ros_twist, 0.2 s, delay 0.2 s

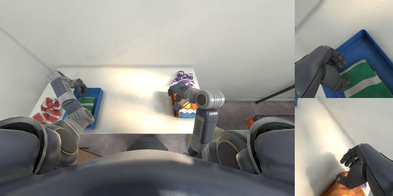R 368 -147 243, 8 4 -100, 90 42 9, 30, tips 15 24 124, 21 69 126, 4 69 126, -13 70 121, -27 72 109. L 484 496 77, -38 0 -93, -93 0 38, 34, tips 14 -22 124, 21 -71 125, 4 -72 126, -12 -72 121, -27 -74 109. Base. Head 0 62. Camera 97 1 746, 47 0 -88, 0 -100 0

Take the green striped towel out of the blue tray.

right_twist: {linear: {x: 0.000, y: 0.000, z: 0.000}, angular: {x: 0.00, y: 0.00, z: 0.00}}
right_gripper: {position: 0.030}
right_thumb: {thumb_x: 0.000, thumb_y: 0.000, thumb_z: 0.000}
right_index: {index_x: 0.000, index_y: 0.000, index_z: 0.000}
right_middle: {middle_x: 0.000, middle_y: 0.000, middle_z: 0.000}
right_ring: {ring_x: 0.000, ring_y: 0.000, ring_z: 0.000}
right_little: {little_x: 0.000, little_y: 0.000, little_z: 0.000}
left_twist: {linear: {x: -0.004, y: -0.001, z: -0.060}, angular: {x: 0.00, y: 0.00, z: 0.00}}
left_gripper: {position: 0.034}
left_thumb: {thumb_x: 0.000, thumb_y: 0.000, thumb_z: 0.000}
left_index: {index_x: 0.000, index_y: 0.000, index_z: 0.000}
left_middle: {middle_x: 0.000, middle_y: 0.000, middle_z: 0.000}
left_ring: {ring_x: 0.000, ring_y: 0.000, ring_z: 0.000}
left_little: {little_x: 0.000, little_y: 0.000, little_z: 0.000}
cmd_vel: {linear: {x: 0.000, y: 0.000}, angular: {z: 0.00}}
head: {pan: 0.00, tilt: 0.00}
